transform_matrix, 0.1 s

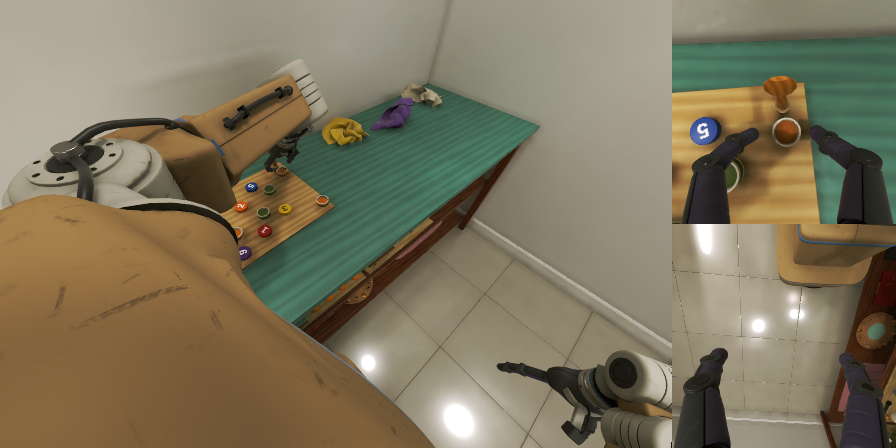R 407 -200 -23, 0 0 -100, 0 100 0, 126, tips 0 -74 146, 0 74 147. L 393 714 63, 1 48 -88, 100 -3 0, 58, tips 0 38 146, 0 -37 146. Base. Head 48 51. Camera 70 59 598, 42 47 -78, 74 -67 0
right matrix: -1.000 0.000 -0.002 0.407 0.000 1.000 -0.001 -0.200 0.002 -0.001 -1.000 -0.023; gripper: 0.126; thumb: 0.000 -0.074 0.146; index: 0.000 0.074 0.147
left matrix: 0.023 1.000 0.013 0.393 0.877 -0.027 0.479 0.714 0.479 0.000 -0.878 0.063; gripper: 0.058; thumb: 0.000 0.038 0.146; index: 0.000 -0.037 0.146
base: 0.000 0.000 0.000
head: 0.837 0.890

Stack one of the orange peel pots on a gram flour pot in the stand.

right matrix: -1.000 0.000 -0.002 0.407 0.000 1.000 -0.001 -0.199 0.002 -0.001 -1.000 -0.024
left matrix: 0.023 1.000 0.013 0.395 0.877 -0.026 0.479 0.716 0.479 0.001 -0.878 0.042; gripper: 0.049; thumb: 0.000 0.033 0.146; index: 0.000 -0.033 0.146
head: 0.836 0.890
